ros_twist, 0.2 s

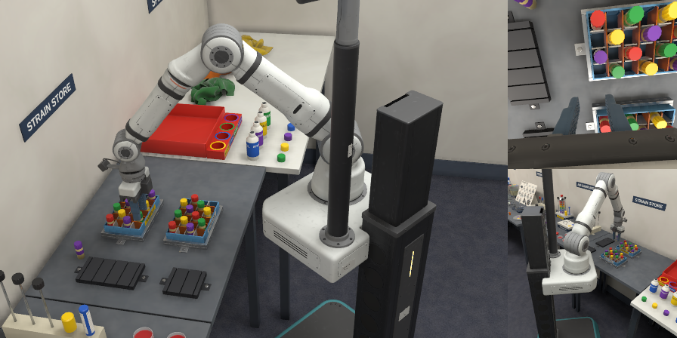R 418 430 115, 0 0 -100, 59 -81 1, 36. Base. Camera -846 1051 1190, 63 -52 -57, -66 -75 -4

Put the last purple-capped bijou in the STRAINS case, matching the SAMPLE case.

twist: {linear: {x: 0.096, y: 0.239, z: 0.000}, angular: {x: 0.00, y: 0.00, z: 0.00}}
gripper: {position: 0.036}
cmd_vel: {linear: {x: 0.000, y: 0.000}, angular: {z: 0.00}}
